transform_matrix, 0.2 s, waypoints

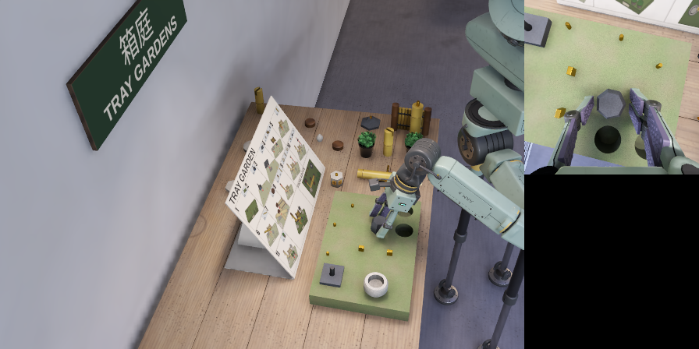R 574 73 918, 33 -13 -94, -37 -93 -1, 57. Base. Camera 1095 949 2091, -18 -70 -69, -94 33 -10
matrix: 0.867 -0.372 0.330 0.574 -0.350 -0.928 -0.127 0.073 0.354 -0.005 -0.935 0.918; gripper: 0.057
base: 0.000 0.000 0.000

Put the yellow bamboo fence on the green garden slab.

matrix: 0.868 -0.372 0.329 0.574 -0.350 -0.928 -0.128 0.073 0.353 -0.004 -0.936 0.929
